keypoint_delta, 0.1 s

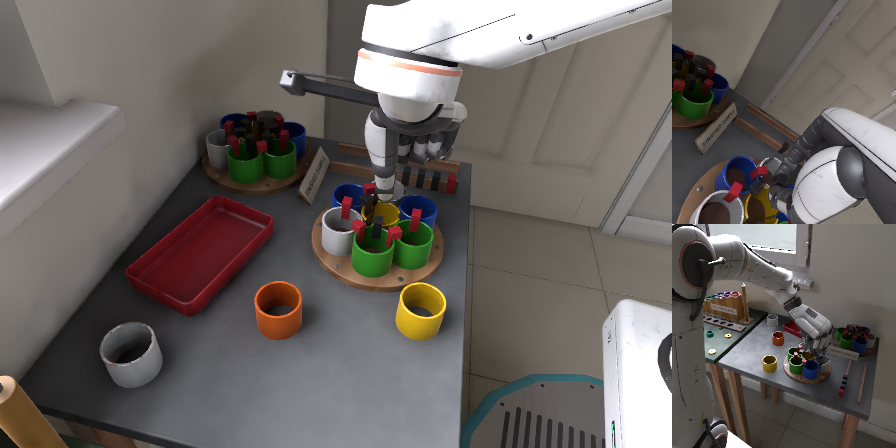R 93 405 535, 2 100 6, 29 -6 96, 1, tips 22 51 175, 23 82 177, 9 64 89, -14 61 80, -31 59 72. Base. Camera 493, 3 67 74, 100 -5 0

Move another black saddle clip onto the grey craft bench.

R501485508501499504498499496t502518493i502483493m500499501r500500500l501500501 B500500500
